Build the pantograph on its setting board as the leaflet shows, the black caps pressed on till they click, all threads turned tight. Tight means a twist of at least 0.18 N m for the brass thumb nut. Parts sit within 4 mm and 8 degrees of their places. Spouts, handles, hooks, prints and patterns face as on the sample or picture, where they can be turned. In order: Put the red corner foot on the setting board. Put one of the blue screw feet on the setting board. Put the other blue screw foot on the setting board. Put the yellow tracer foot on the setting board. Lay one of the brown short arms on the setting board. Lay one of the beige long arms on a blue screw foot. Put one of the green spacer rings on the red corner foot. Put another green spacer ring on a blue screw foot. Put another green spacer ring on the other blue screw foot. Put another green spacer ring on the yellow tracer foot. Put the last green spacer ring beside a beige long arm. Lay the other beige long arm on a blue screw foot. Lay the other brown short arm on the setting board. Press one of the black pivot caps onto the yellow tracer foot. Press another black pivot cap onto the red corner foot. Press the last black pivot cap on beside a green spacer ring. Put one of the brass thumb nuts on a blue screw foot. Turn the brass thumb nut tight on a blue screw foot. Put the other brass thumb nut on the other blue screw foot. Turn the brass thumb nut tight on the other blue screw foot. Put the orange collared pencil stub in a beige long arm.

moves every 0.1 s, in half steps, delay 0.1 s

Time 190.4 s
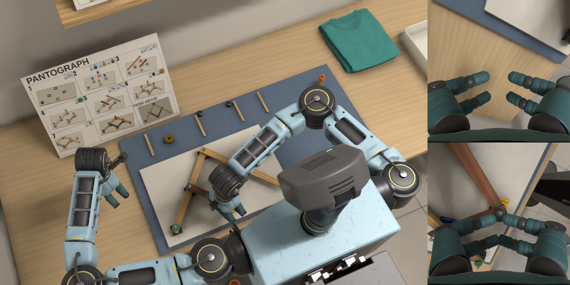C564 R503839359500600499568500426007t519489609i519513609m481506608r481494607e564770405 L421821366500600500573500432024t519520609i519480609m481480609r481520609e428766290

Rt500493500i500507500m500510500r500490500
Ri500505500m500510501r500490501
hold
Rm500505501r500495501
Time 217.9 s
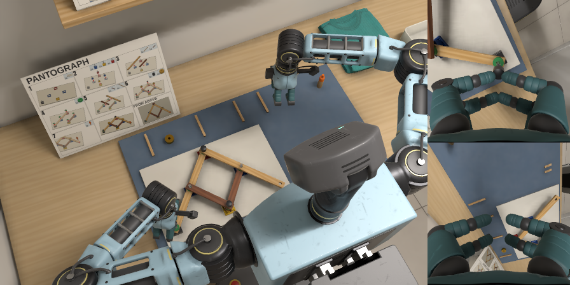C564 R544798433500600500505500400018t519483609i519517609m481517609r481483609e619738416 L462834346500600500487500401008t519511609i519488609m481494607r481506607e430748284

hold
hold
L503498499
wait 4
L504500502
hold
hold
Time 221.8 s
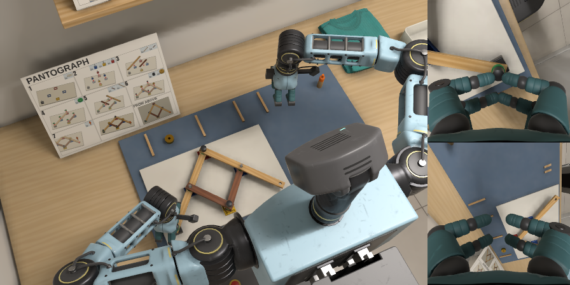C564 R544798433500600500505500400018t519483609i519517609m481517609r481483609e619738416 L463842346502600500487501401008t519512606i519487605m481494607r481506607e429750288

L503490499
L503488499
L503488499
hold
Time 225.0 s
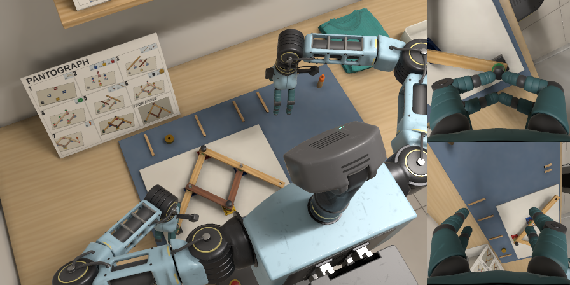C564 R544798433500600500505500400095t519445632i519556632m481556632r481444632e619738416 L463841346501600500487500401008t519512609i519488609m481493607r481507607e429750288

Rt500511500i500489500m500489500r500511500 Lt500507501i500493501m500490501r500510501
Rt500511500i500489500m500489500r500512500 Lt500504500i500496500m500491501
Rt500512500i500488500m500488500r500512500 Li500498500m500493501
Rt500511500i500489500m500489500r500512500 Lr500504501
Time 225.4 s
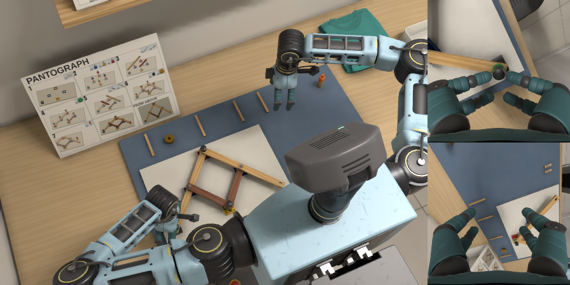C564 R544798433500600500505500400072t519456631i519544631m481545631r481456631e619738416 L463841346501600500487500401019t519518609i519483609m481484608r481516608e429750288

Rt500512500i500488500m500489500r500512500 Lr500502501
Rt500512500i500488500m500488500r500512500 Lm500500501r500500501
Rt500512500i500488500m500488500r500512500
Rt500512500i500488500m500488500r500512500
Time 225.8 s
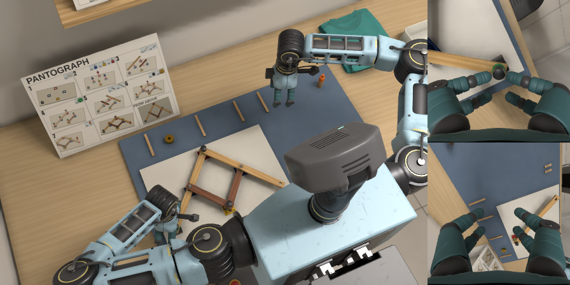C564 R544798433500600500505500400045t519470631i519532631m481532631r481469631e619738416 L463841346501600500487500401019t519517609i519483609m481482609r481518609e429750288

Rt500506500i500494500m500494500r500505500
Rt500504500i500494500m500494500r500506500
Rt500503499i500496499m500496499r500504499
Rt500506498i500491497m500491497r500509497
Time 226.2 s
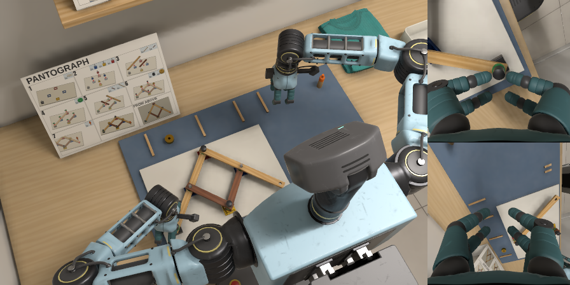C564 R544798433500600500505500400028t519479631i519523631m481523631r481477631e619738416 L463841346501600500487500401019t519517609i519483609m481482609r481517609e429750288

Rt500502499i500497499m500497499r500503499
Rt500499500i500500501m500499500r500500501
Rt500497501 L501494498
Ri500502501r500498501 L501482498
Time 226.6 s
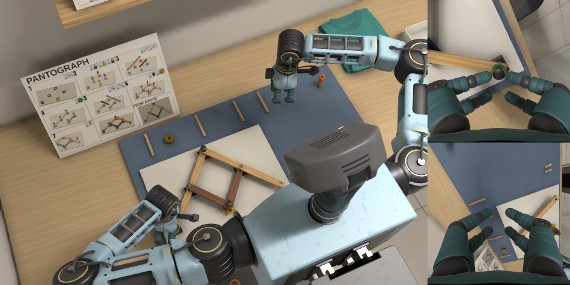C564 R544798433500600500505500400022t519481630i519519631m481519630r481481631e619738416 L463841346501600500487500401019t519517609i519483609m481482609r481517609e429750288

L499474502500496500500
L497470510500488500500
L491474522500476500500
L487478534500464500500
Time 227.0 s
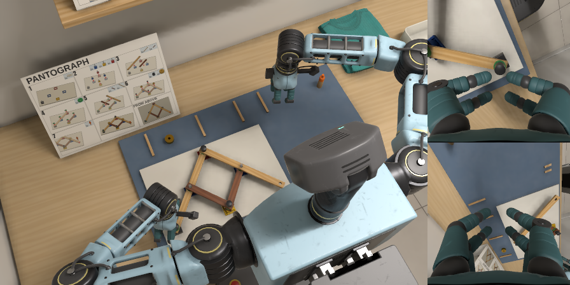C564 R544798433500600500505500400024t519480631i519520631m481519631r481480631e619738416 L463837347501600500491500400019t519517609i519483609m481482609r481517609e429749286

L484482541500454500500
L484486546500450500500
L485488544500448500500
L485490544502448501500e495502538
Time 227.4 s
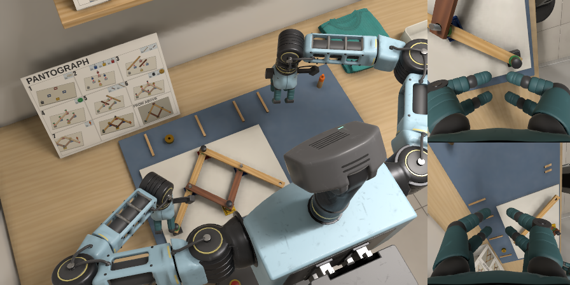C564 R544798433500600500505500400024t519480631i519520631m481519631r481480631e619738416 L460835354501600500515500401019t519517609i519483609m481482609r481517609e428750290

L487490543502448501500e494498535
L489490539502450501500
L491490536500450500500
L493490532500450500500
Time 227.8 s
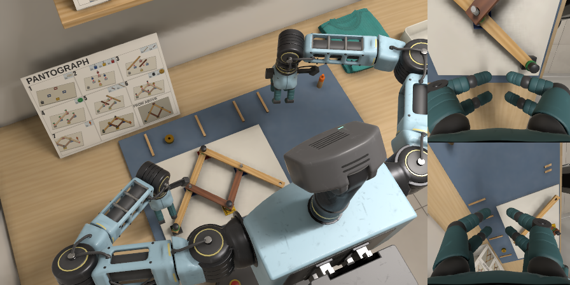C564 R544798433500600500505500400024t519480631i519520631m481519631r481480631e619738416 L458833361501600500542500409019t519517609i519483609m481482609r481517609e427750295

L494490530500448500500
L495490527500448500500
L495490527502448501500
L498490526502448501500
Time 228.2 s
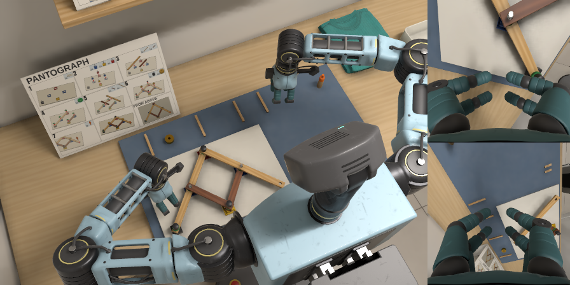C564 R544798433500600500505500400024t519480631i519520631m481519631r481480631e619738416 L456832365501600500563500422019t519517609i519483609m481482609r481517609e427750299

L499490524500450500500
L499490524500450500500
L502490523500450500500
L502490523500448500500
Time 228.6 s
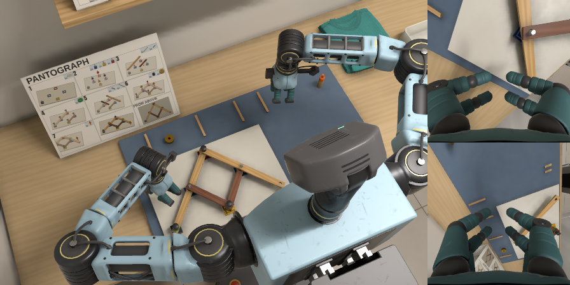C564 R544798433500600500505500400024t519480631i519520631m481519631r481480631e619738416 L456831370501600500584500446019t519517609i519483609m481482609r481517609e427751302

R508500497500496500500 L503490521502448501500
R515504496500490500500 L503490521502448501500
R530510493500480500500 L503490521500448500500
R546516489500468500500 L503490521500448500500e501496525
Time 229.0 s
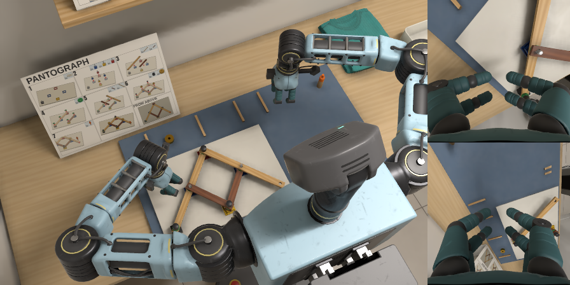C564 R545799433500600500508500400024t519480631i519520631m481519631r481480631e620738416 L456829373500600500596500472019t519517609i519483609m481482609r481517609e427751305

R560522488500458500500 L504490522500450500500
R567526487500452500500 L505490521500450500500
R572526487500448500500 L505490521500450500500
R572526485498448499500 L505490521500448500500
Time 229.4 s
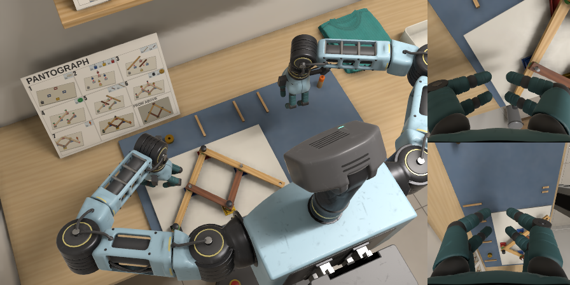C564 R554802432500600500530500405024t519480631i519520631m481520631r481480631e627740414 L456828377501600500600499500019t519517609i519483609m481482609r481517609e427751309

R571526484499448497500 L504490522502448501500
R571526484501448498500 L504490522502448501500
R570526486500448500500 L504490522500450500500
R570526486500448500500 L505490521500450500500
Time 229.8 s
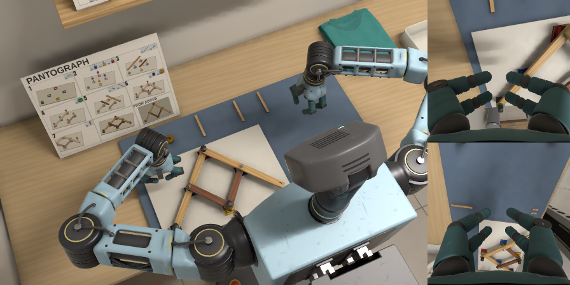C564 R565807430500600500556500417024t519480631i519520631m481520631r481480631e637742410 L457827381500600500596500528019t519517609i519483609m481482609r481517609e428751312

R571526484500450500500 L504490522500448500500
R571526484500450500500 L504490522500448500500
R571526484500448500500 L504490522500448500500
R570526486498448499500 L503490521500450500500
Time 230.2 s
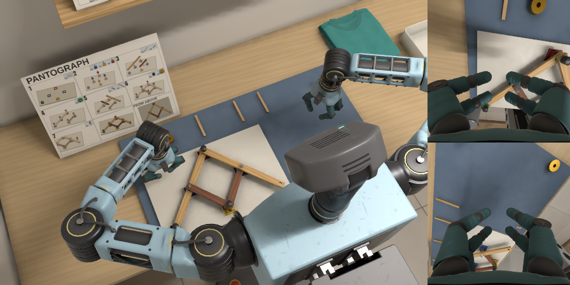C564 R576811428500600500577500436024t519480631i519520631m481520631r481480631e647744403 L457825385500600500584500554019t519517609i519483609m481482609r481517609e428752315

R570526486499448497500 L503490521502450501500
R570526486501448498500 L502490523502448501500
R571526484500448500500 L502492523500448500500
R571526484500448500500 L502492523500448500500e505494525
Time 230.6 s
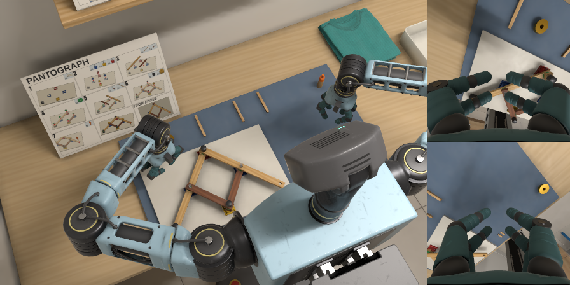C564 R587815426500600500592500460024t519480631i519520631m481520631r481480631e655745396 L458824389500600500566500575019t519517609i519483609m481482609r481517609e429752319

R571526484500450500500 L501490525500450500500e505494525
R571526484500448500500 L501490525500450500500
R568526485500448500500 L500490527500448500500
R570526486501448498500 L499490524500448500500
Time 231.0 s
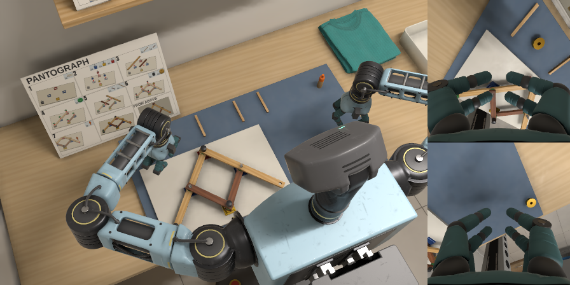C564 R598820423500600500599500487024t519480631i519520631m481520631r481480631e662746387 L458822393500600500542500591019t519517609i519483609m481482609r481517609e430752322

R568526485501448498500 L499490524502448501500
R569526483501448498500 L498490526502448501500
R569530483500448500500 L498492526502450501500
R571534484500448500500 L496492525500450500500
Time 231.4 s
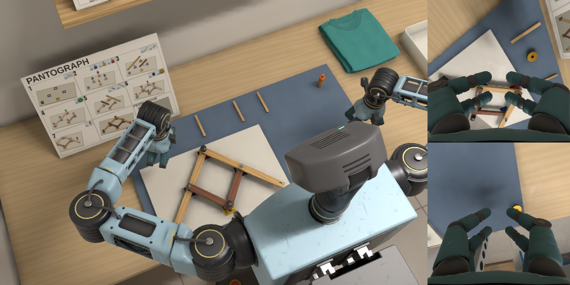C564 R609824421500600500599500516024t519480631i519520631m481520631r481480631e667746378 L458821397500600500515500599019t519517609i519483609m481482609r481517609e431752326

R567546487500450500500 L496494525500450500500
R563562487500454500500 L496494525500448500500
R548568488500464500500 L495498524500452500500
R531562491501478498500 L495502520502460501500
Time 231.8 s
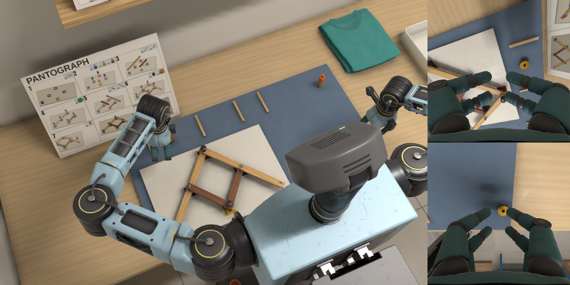C564 R620832419500600500591500542024t519480631i519520631m481520631r481480631e669745371 L457820401500600500487500599019t519517609i519483609m481482609r481517609e432753329

R516544495 L495506513502472501500
R506524496
R502510496
hold
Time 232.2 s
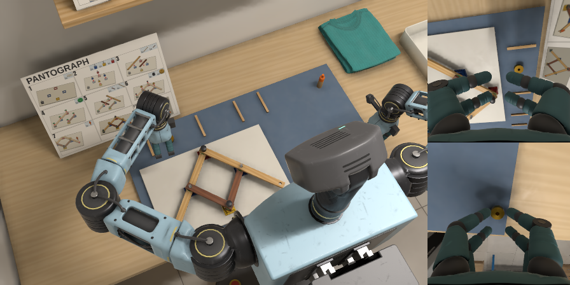C564 R623839419500600500588500548024t519480631i519520631m481520631r481480631e669745372 L457821404500600500472500596019t519517609i519483609m481482609r481517609e433753332

hold
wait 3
L497498496
hold
hold
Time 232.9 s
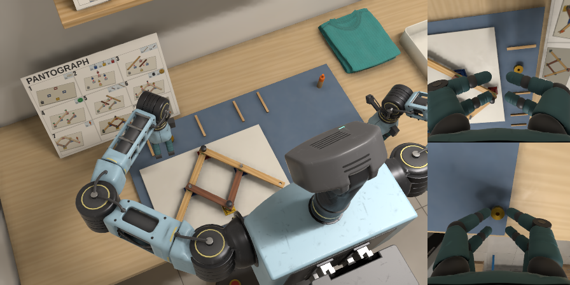C564 R623839419500600500588500548024t519480631i519520631m481520631r481480631e669745372 L456821404500600500471500596019t519517609i519483609m481482609r481517609e433753332

hold
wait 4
R496510498
R495520497
R496534498
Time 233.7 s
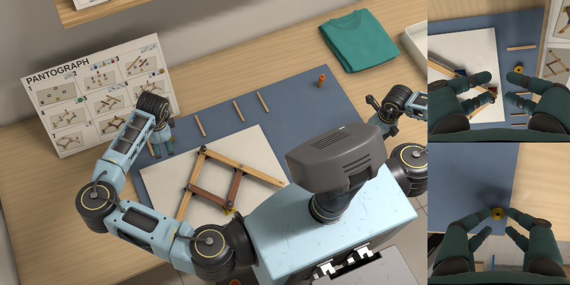C564 R623840419500600500588500548024t519480631i519520631m481520631r481480631e669745372 L456821404500600500471500596019t519517609i519483609m481482609r481517609e433753331

R498540499
R499538497
R499530497
R499518497
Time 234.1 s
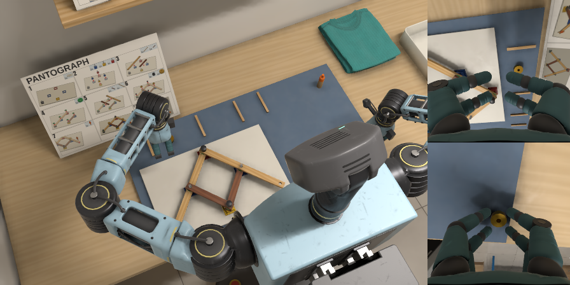C564 R622846419501600500588500548024t519480631i519520631m481520631r481480631e668746376 L456821404500600500471500596019t519517609i519483609m481482609r481517609e433753331

hold
hold
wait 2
Rt500505500i500495500m500496500r500505500
hold
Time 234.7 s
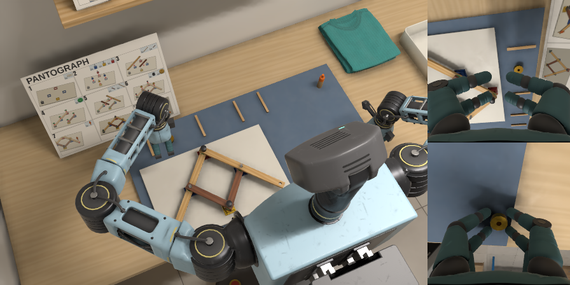C564 R622848419500600500588500548024t519480631i519520631m481520631r481480631e667747377 L456821404500600500471500596019t519517609i519483609m481482609r481517609e433753331

Ri500495500r500505500
Rt500505500i500495500m500496500r500505500
Rt500505500i500495500m500496500r500505500
Ri500495500r500505500
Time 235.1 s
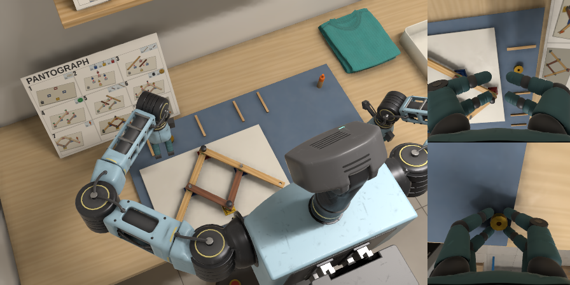C564 R622848419500600500588500548014t519485631i519515631m481516631r481485631e667747377 L456821404500600500471500596019t519517609i519483609m481482609r481517609e433753331

Rt500505500i500495500m500496500r500505500
Rt500505500i500495500m500496500r500505500
Rt500505500i500495500r500505500
Rt500505500i500494499m500496500r500506499
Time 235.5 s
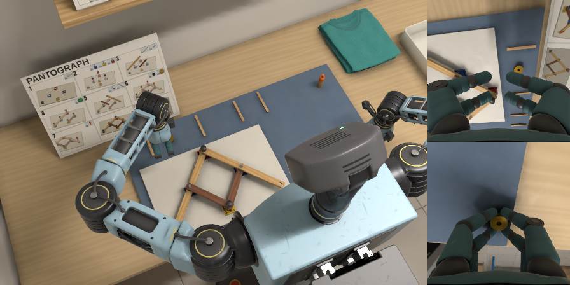C564 R622848419500600500588500548003t519491631i519511631m481512631r481489631e667747377 L456821404500600500471500596019t519517609i519483609m481482609r481517609e433753331

Ri500494499m500496500r500506499
Rm500495500
Rm500494499
Rm500497499r500503499
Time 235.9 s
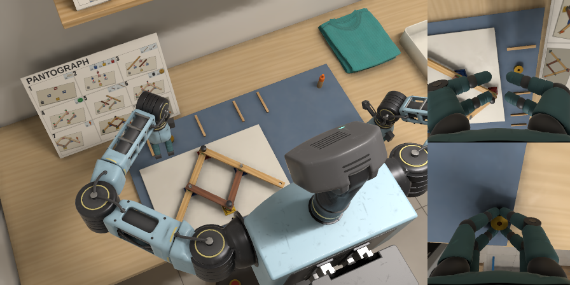C564 R622848419500600500588500548000t519494632i519509632m481510632r481492632e667747377 L456821404500600500471500596019t519517609i519483609m481482609r481517609e433753331

Rt500506497i500491496m500493496r500509496
Rt500507497i500490496m500492496
R499494497
R499484497500498500500
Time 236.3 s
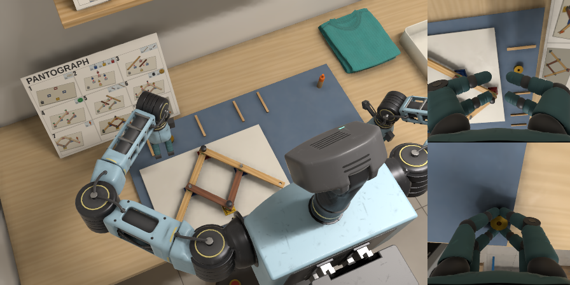C564 R622848419500600500588500548000t519494631i519508632m481508631r481493631e667747377 L456821404500600500471500596019t519517609i519483609m481482609r481517609e433753331

R487476495500494500500
R467472490500484500500
R441470484500474500500
R415472477500462500500 L499500497
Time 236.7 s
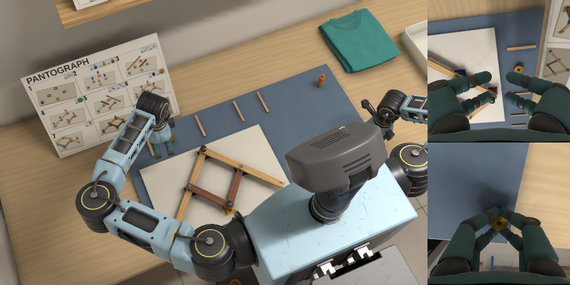C564 R620845419500600500586500550000t519495631i519508632m481508631r481493631e667747376 L456821404500600500471500596019t519517609i519483609m481482609r481517609e433753331

R396474475500454500500
R386476472500450500500e462512571
R383476470500448500500
R383476470500448500500
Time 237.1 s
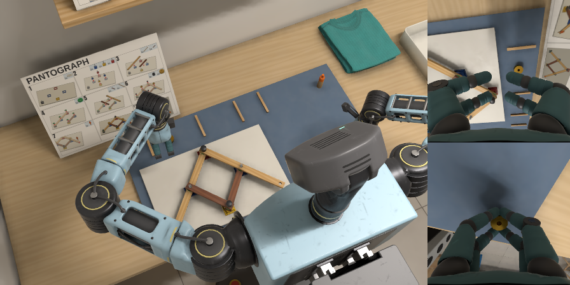C564 R606841415501600500573499568000t519495631i519508632m481508631r481493631e664748383 L456821404500600500471500596019t519517609i519483609m481482609r481517609e433753331

R384476468499446502500
R382478468499448502500
R382478468499448502500
R381478469499448502500
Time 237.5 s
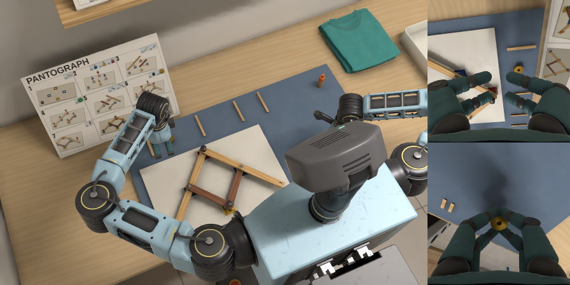C564 R587838411501600500550499586000t519495631i519508632m481508631r481493631e654750396 L456821404500600500471500596019t519517609i519483609m481482609r481517609e433753331

R382476468500446500500e394504577
R381476469500446500500
R384476468500446500500
R383478470499448502500
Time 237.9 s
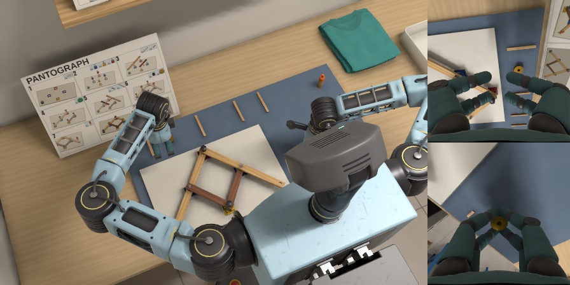C564 R568834406501600500523500597000t519495631i519508632m481508631r481493631e639751408 L456821404500600500471500596019t519517609i519483609m481482609r481517609e433753331

R384478468499448502500
R382478468499448502500
R384478468499448502500
R383476470499448502500
